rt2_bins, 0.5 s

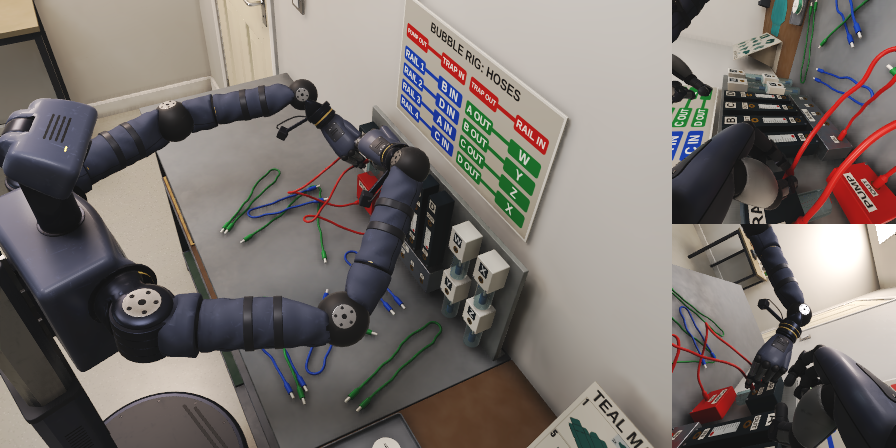R 671 -164 328, 51 32 -80, -6 94 34, 12, tips 17 28 106, 17 66 108, 6 44 74, -10 40 66, -21 39 59. L 736 -48 217, 59 -20 -78, 33 95 0, 0, tips 16 -36 124, 16 -56 125, 7 -45 62, -10 -43 55, -22 -42 50. Base. Camera -78 -871 1157, 47 53 -71, 75 -66 0

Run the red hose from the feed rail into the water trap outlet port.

0 128 128 128 128 128 128 223 128 128 128 128 128 128 128 128 128 128 128 128 128 128 128 132 128 129 128 128 128 255 129 119 122 130 136 121 128 128 128 128 128 128 128 128 128 128 128 128
